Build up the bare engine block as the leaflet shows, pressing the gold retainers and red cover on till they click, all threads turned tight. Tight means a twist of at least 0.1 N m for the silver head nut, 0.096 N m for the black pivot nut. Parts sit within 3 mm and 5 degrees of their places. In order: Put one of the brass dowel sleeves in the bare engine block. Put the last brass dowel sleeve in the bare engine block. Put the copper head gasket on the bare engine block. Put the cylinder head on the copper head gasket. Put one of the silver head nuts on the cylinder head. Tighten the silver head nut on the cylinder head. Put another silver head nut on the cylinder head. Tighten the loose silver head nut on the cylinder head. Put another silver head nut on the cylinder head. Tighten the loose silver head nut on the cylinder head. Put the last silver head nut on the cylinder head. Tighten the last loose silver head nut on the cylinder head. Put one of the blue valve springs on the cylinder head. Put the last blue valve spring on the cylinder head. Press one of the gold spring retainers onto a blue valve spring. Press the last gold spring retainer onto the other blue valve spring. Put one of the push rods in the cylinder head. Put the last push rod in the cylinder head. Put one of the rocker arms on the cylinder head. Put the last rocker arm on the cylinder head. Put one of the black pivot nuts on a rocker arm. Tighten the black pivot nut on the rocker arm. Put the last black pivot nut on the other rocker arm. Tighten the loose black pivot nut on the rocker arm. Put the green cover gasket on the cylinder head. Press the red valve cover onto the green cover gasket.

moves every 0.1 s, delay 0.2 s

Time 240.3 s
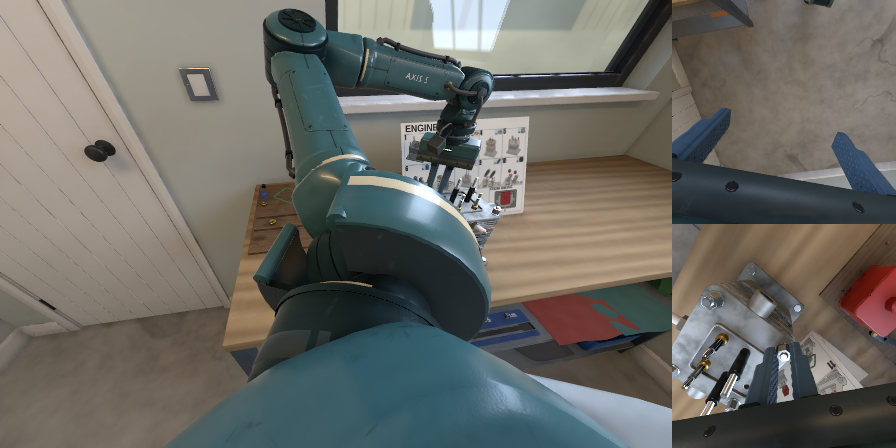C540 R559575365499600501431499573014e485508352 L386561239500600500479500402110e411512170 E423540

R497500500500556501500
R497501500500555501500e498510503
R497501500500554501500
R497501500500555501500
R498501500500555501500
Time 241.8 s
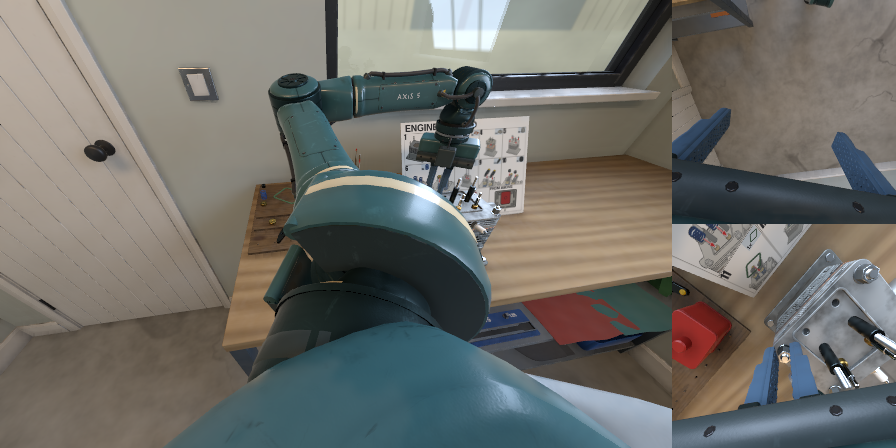C540 R559574364499600501582501443022e484525357 L386560239500600500479500402110e412511170 E423540

R500500501500501501500
hold
R500500500500500500500
hold
hold
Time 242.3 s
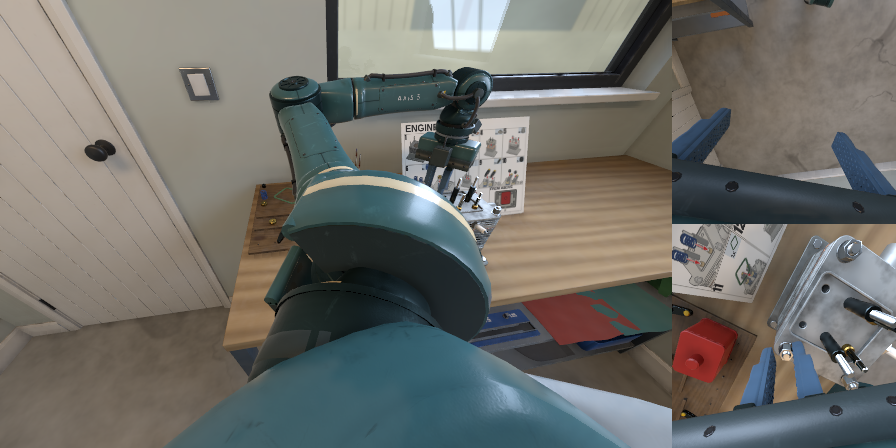C540 R559574365499600501577501437020e484525357 L386560239500600500479500402110e412511170 E423540

R500500500500477500500e499492498
R500500500500453500500
R500500500500445500500
R500500500500445500500
R500500500500444500500
R500500500501445500500
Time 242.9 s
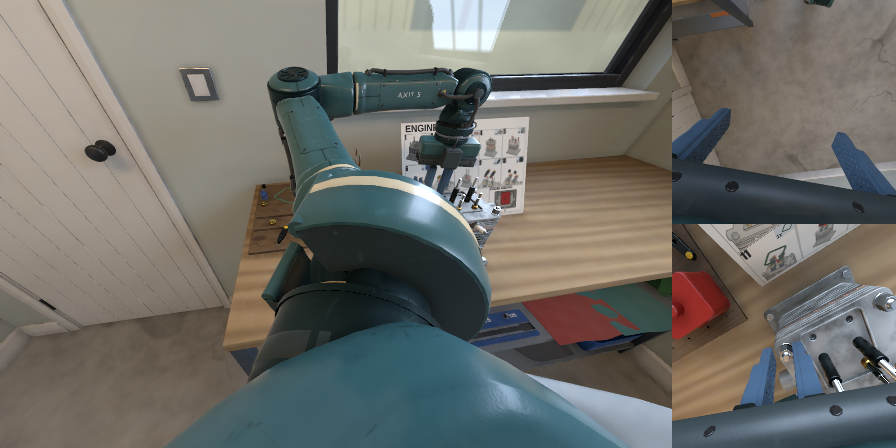C540 R559574364499600500600501508020e484521356 L386560239500600500479500402110e412511170 E423540

R500500500501445500500
R500500500500445500500
R500500500500445500500
R500499500500445500500
R500499500500445500500
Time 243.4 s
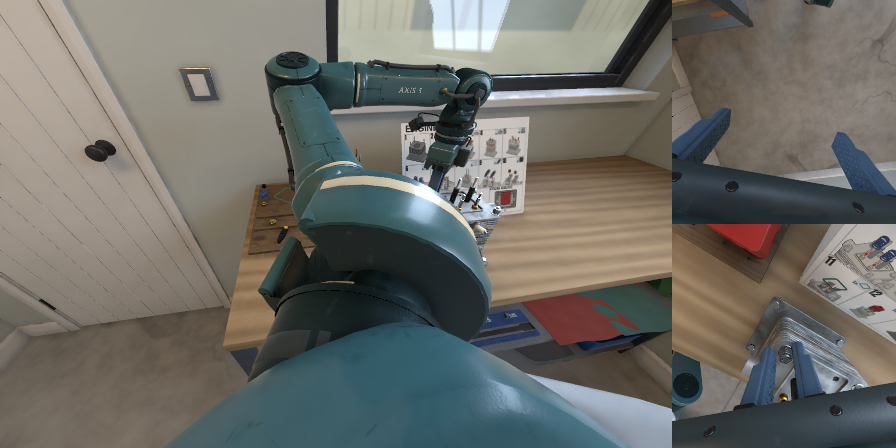C540 R558575364499600501543500590019e484516354 L386560239500600500479500402110e412511170 E423540

R500500500500445500500
R501500500500445500500
R501500500500445500500
R500500500500445500500e502483493
R500500500500445499500
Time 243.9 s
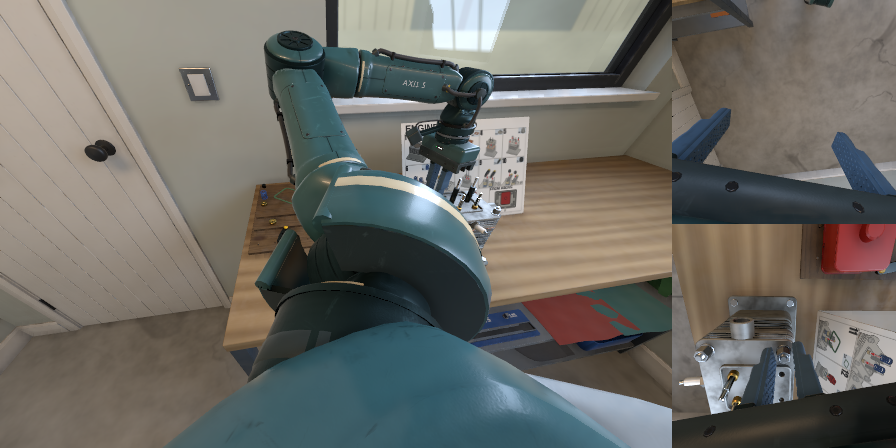C540 R559574364498600501443498582019e485510352 L386560239500600500479500402110e412511170 E423540

R500500500500445499500
R500500500500445500500
R501500500500445500500
R501500500500449500500
R500500500500469500500
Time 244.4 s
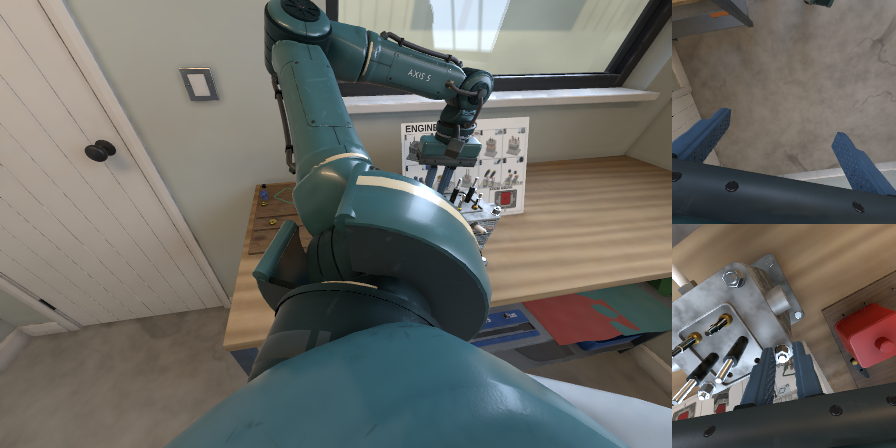C540 R559575364499600501400499492019e488501348 L386560239500600500479500402110e412511170 E423540

R500500500500489500500
hold
R500500500500500500481
hold
hold
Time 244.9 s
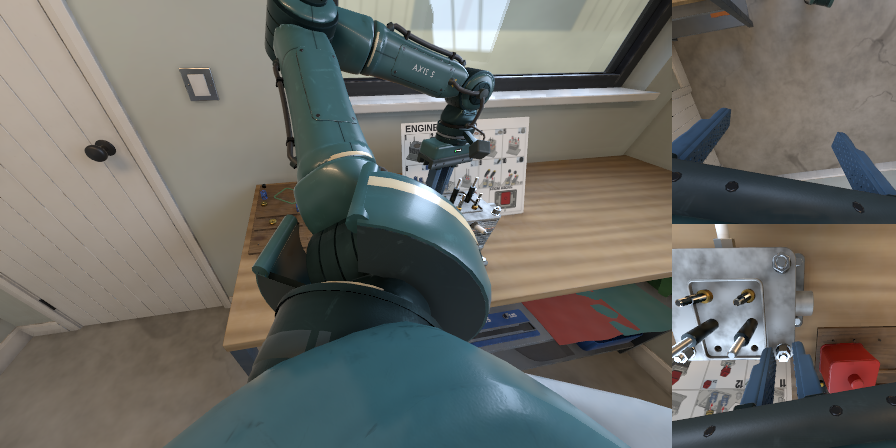C540 R559575364498600501407499464019e489499347 L386560239500600500479500402110e412511170 E423540

hold
R499500500500504500500
R499500500500522500500
R499500500500541500500
R499500500500549500500e495512506
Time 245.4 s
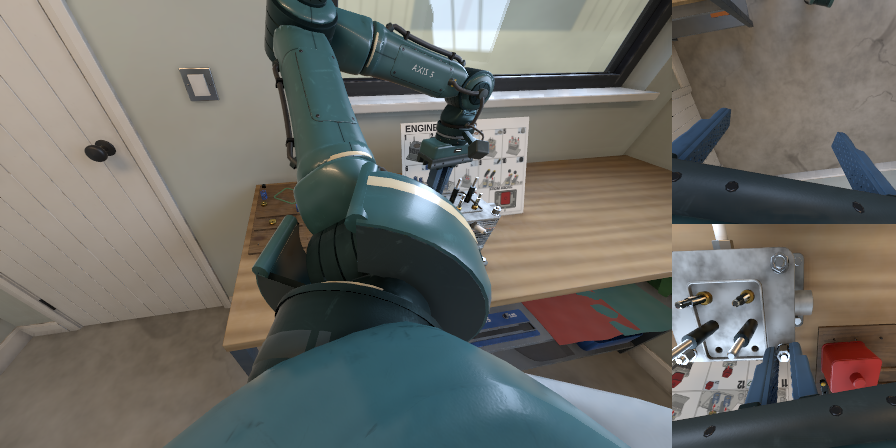C540 R559575365499600501402499478014e488500348 L386560239500600500479500402110e411511170 E423540

R499500500500550500500
R498500500500551500500
R498500500500551501500
R498500500500550501500
R498500500500550501500
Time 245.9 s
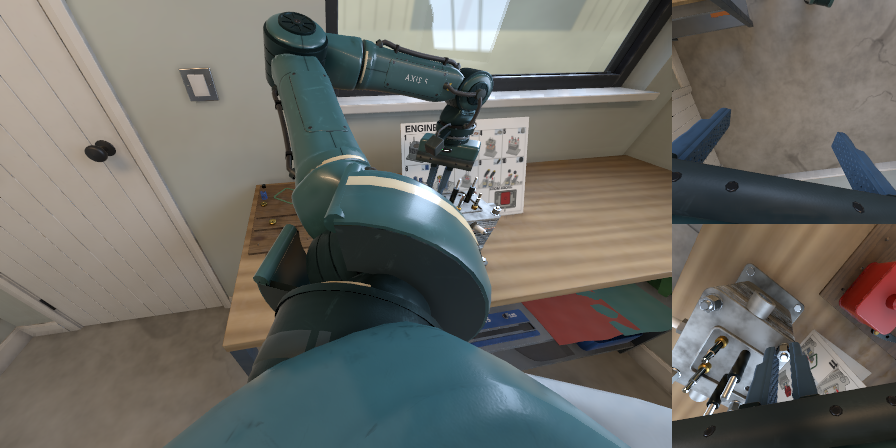C540 R559575364499600501425499567014e485508352 L386560239500600500479500402110e411511170 E423540

R498500500500551501500e498509503
R497500500500551501500
R497500500500550501500
R497500500500550501500
R497500500500551501500
